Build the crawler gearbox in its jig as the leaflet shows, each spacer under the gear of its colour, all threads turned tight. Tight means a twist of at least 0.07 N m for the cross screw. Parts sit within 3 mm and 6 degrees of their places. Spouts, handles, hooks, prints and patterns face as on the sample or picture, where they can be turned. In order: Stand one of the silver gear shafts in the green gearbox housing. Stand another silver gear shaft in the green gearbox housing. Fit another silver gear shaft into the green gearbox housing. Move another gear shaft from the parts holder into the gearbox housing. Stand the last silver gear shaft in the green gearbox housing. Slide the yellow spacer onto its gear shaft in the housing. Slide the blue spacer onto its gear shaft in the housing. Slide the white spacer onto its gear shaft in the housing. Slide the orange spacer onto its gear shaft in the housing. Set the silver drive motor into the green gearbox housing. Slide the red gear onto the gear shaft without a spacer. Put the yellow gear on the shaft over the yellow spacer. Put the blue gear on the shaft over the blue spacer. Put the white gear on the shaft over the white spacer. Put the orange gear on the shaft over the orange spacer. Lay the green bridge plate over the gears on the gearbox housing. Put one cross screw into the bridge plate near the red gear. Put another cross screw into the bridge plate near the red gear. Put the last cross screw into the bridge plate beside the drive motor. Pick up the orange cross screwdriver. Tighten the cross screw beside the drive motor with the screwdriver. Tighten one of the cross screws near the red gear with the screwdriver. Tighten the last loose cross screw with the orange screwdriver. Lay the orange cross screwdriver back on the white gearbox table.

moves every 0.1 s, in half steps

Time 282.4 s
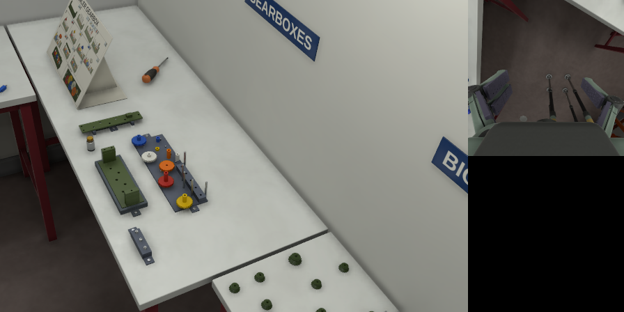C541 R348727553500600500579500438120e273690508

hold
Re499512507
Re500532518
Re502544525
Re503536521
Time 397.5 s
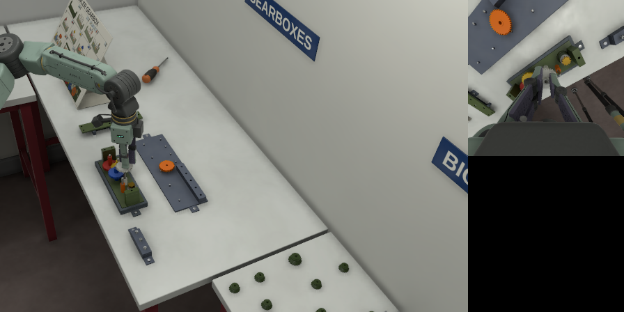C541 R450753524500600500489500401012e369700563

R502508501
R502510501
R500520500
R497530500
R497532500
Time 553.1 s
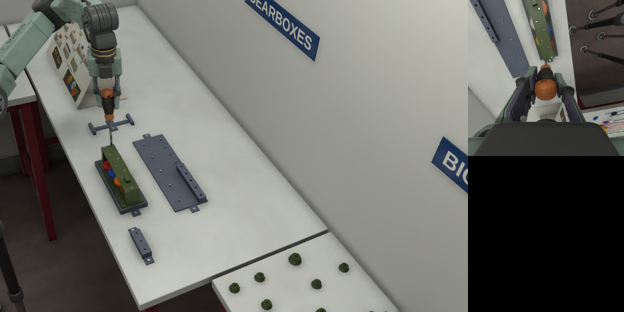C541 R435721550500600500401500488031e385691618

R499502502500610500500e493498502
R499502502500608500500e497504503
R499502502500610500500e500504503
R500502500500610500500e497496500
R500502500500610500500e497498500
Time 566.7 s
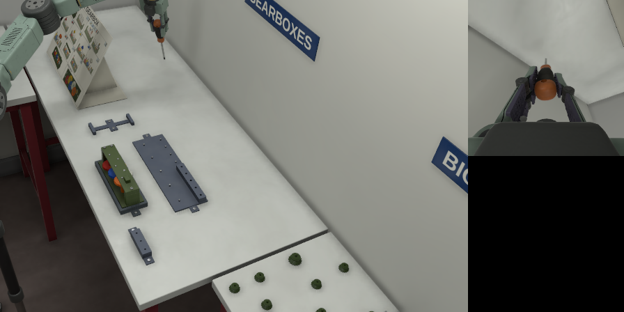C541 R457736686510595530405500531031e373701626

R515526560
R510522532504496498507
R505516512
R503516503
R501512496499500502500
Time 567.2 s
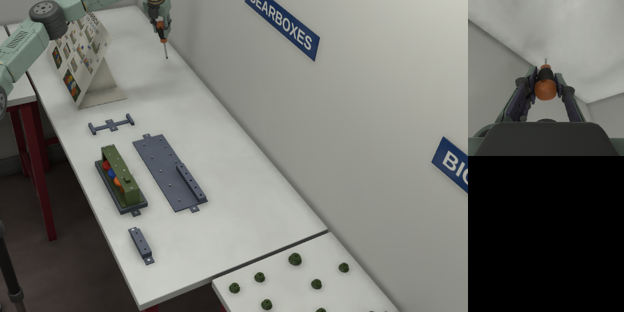C541 R458741692510594532404500528031e378705626

R497510487496500502500
R495510478490500502500
R494516469485500503500
R493522468483500504500
R495522472483502504500
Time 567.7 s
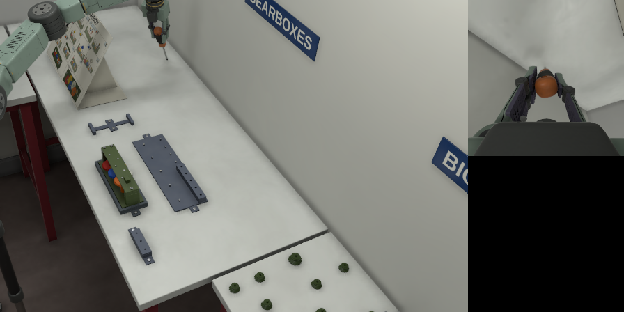C541 R456744686507596525404499528032e377706626

R494520479485502503500
R496516486
R498512493492500501500
hold
hold
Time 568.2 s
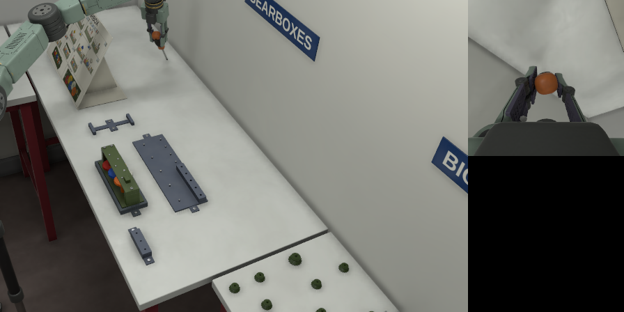C541 R456746684506598520404500528032e377707627

Re504494498
R503508500e501480496
Re498466493
Re498460490
Re497458487
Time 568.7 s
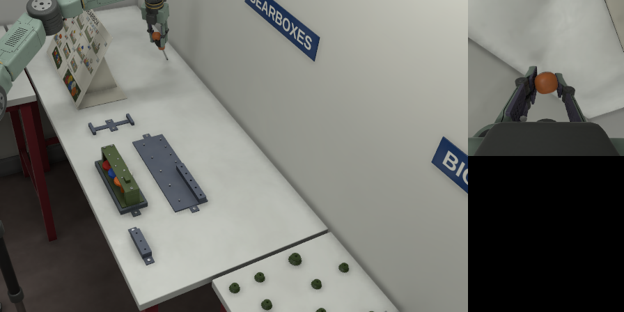C541 R456746683506598520404500528032e376701625

Re503460487
Re507460485
Re510462482
Re513464482
Re514466480
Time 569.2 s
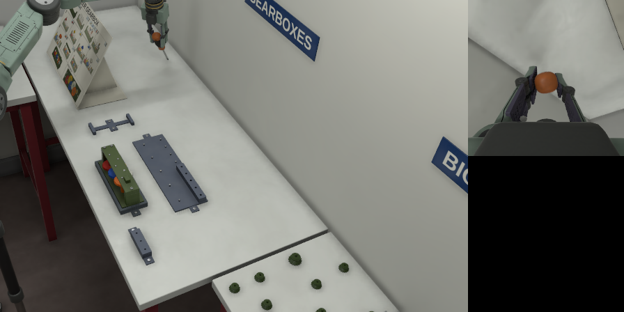C541 R456746684506598519404501528032e378690621

Re517466480
Re515472482
hold
hold
hold
R498508496499500502500
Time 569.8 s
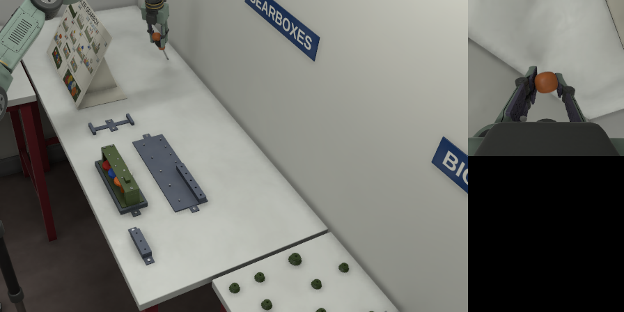C541 R456746684506598519404500528032e380684618

R496514492495500503500
R494524482491500505500e497520510
R492532475488500505500e490530518
R490542471485500506500e487532518
R489546470483500504500e489534519
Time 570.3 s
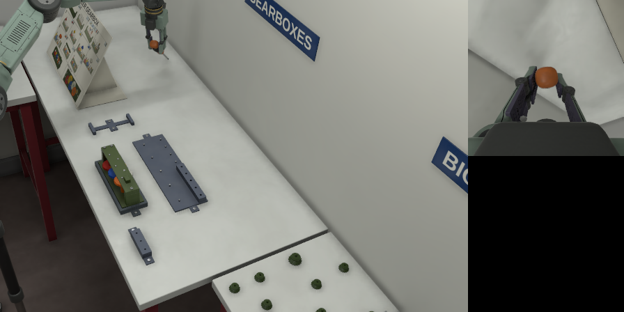C541 R454752679503599512404499528032e378688620

R492546469486500504500e487534518
R493544474489500504500
R494546476490500502500
R494548479493500502500
R493548484493500502500
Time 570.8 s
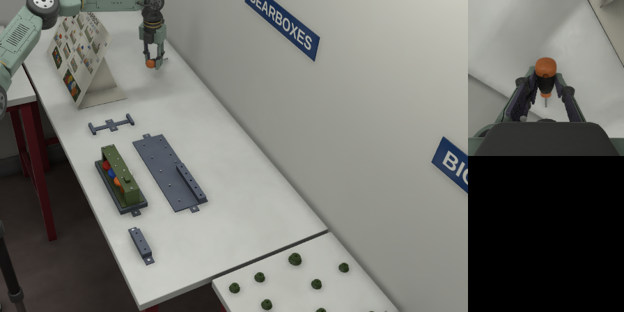C541 R452764672500600503404500528031e375695624

R495548488
R499544492e503514505
R500534494499500502500
R500524497
R500516497
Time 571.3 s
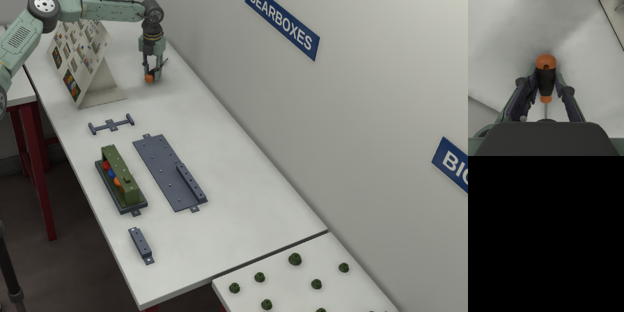C541 R452775670499600501404499528031e374699625

hold
hold
R500504500497500500517
hold
hold
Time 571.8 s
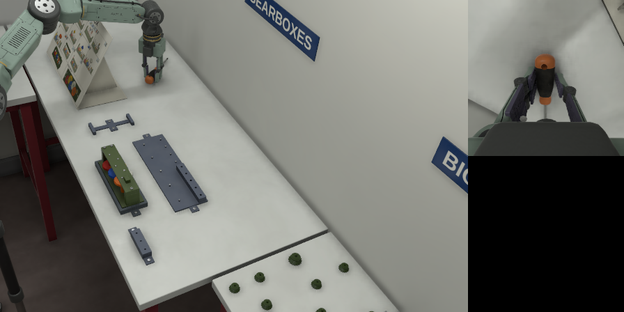C541 R452776670499600500404499528038e374700626

hold
hold
hold
R500498500
R500488500
R500472500
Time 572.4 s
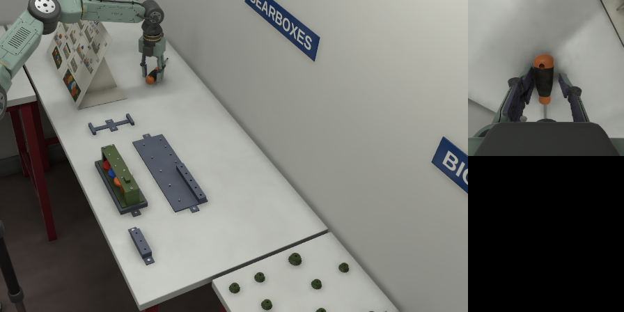C541 R452775670499600500404499528048e375700625

R500446500
R500424500e500464487
R500410500e502468488
R500408500e503476490
R500416500
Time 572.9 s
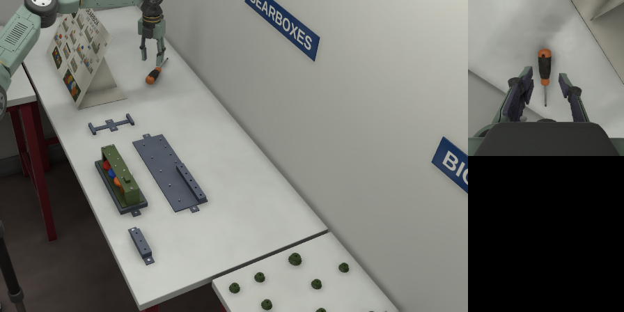C541 R452755670500600500404500528048e374693623

R501430498
R500452500e505496497
R499472502e503504500
R499488502e502504501
hold
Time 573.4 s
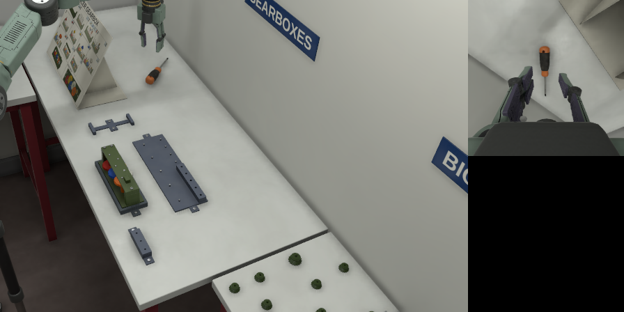C541 R452743670500600500404500528048e376691622

hold
hold
hold
hold
hold
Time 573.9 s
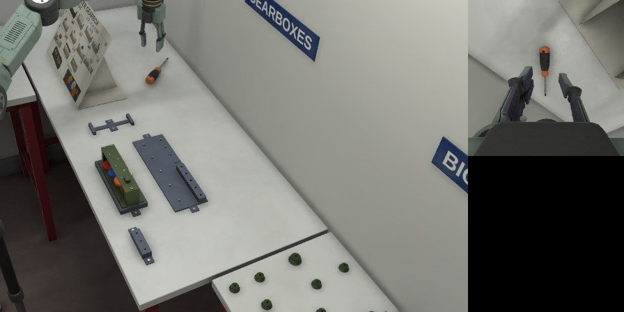C541 R452743670499600500404499528048e376691622

hold
hold
hold
hold
hold
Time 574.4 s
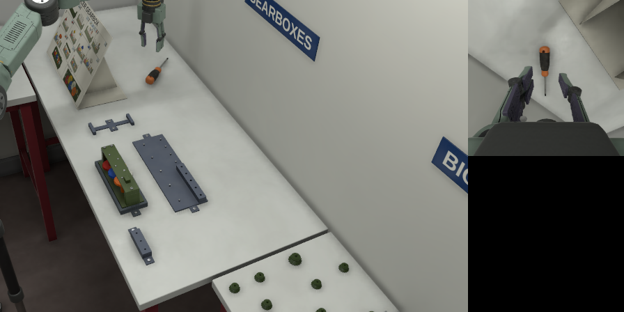C541 R452743670499600500404499528048e376691622

done
